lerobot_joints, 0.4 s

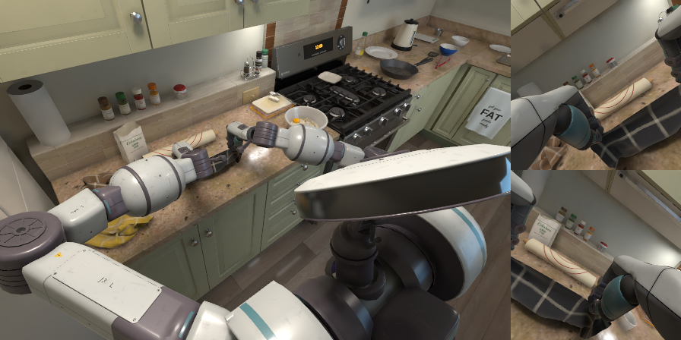R joints 75 49 -53 115 24 -72 57, 794 -196 1046, 35 0 -94, 94 0 35, 0, tips 20 46 154, 31 61 154, 6 62 154. L joints 117 35 -106 112 29 -71 94, 793 31 1049, 36 0 -93, -93 0 -36, 0, tips 19 -48 154, 30 -59 154, 5 -61 153. Torso joints 486. Base. Camera 32 287 1796, 55 -45 -71, -60 -80 4
{"right_j1.pos": 74.7, "right_j2.pos": 48.5, "right_j3.pos": -53.0, "right_j4.pos": 114.8, "right_j5.pos": 23.6, "right_j6.pos": -72.0, "right_j7.pos": 56.6, "right_grip.pos": 0, "right_thumb_x.pos": 20.0, "right_thumb_y.pos": 46.3, "right_thumb_z.pos": 153.6, "right_index_x.pos": 31.0, "right_index_y.pos": 61.0, "right_index_z.pos": 154.5, "right_middle_x.pos": 5.8, "right_middle_y.pos": 61.9, "right_middle_z.pos": 154.0, "left_j1.pos": 117.2, "left_j2.pos": 35.4, "left_j3.pos": -105.8, "left_j4.pos": 111.7, "left_j5.pos": 28.7, "left_j6.pos": -70.8, "left_j7.pos": 94.1, "left_grip.pos": 0, "left_thumb_x.pos": 19.2, "left_thumb_y.pos": -47.9, "left_thumb_z.pos": 153.5, "left_index_x.pos": 30.2, "left_index_y.pos": -58.6, "left_index_z.pos": 153.6, "left_middle_x.pos": 5.0, "left_middle_y.pos": -60.8, "left_middle_z.pos": 153.5, "t1.pos": 486.4, "forward.pos": 0.0, "left.pos": 0.0, "turn_left.pos": 0.0}

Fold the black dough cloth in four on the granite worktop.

{"right_j1.pos": 68.9, "right_j2.pos": 51.3, "right_j3.pos": -54.0, "right_j4.pos": 120.1, "right_j5.pos": 14.1, "right_j6.pos": -69.0, "right_j7.pos": 62.5, "right_grip.pos": 0, "right_thumb_x.pos": 26.1, "right_thumb_y.pos": 83.1, "right_thumb_z.pos": 137.1, "right_index_x.pos": 27.7, "right_index_y.pos": 37.2, "right_index_z.pos": 143.1, "right_middle_x.pos": 6.8, "right_middle_y.pos": 51.5, "right_middle_z.pos": 148.0, "left_j1.pos": 113.5, "left_j2.pos": 36.2, "left_j3.pos": -107.6, "left_j4.pos": 116.6, "left_j5.pos": 18.7, "left_j6.pos": -75.0, "left_j7.pos": 99.5, "left_grip.pos": 0, "left_thumb_x.pos": 25.6, "left_thumb_y.pos": -84.4, "left_thumb_z.pos": 135.9, "left_index_x.pos": 27.7, "left_index_y.pos": -37.4, "left_index_z.pos": 142.5, "left_middle_x.pos": 6.6, "left_middle_y.pos": -51.1, "left_middle_z.pos": 148.3, "t1.pos": 487.3, "forward.pos": -0.2, "left.pos": 0.0, "turn_left.pos": 0.0}
